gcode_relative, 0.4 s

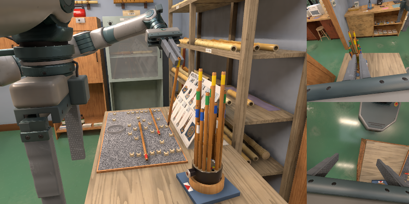R 469 -230 278, 0 0 -100, 0 100 0, 128. L 749 169 398, 19 -82 -54, -98 -20 -4, 9. Base. Camera 567 -526 489, 13 94 -31, 99 -14 -3

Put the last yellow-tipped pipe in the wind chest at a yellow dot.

T2 G91 G1 X35.2 Y-63.1 Z15.8 A-15.7 B-1.6 C2.2 S0.0
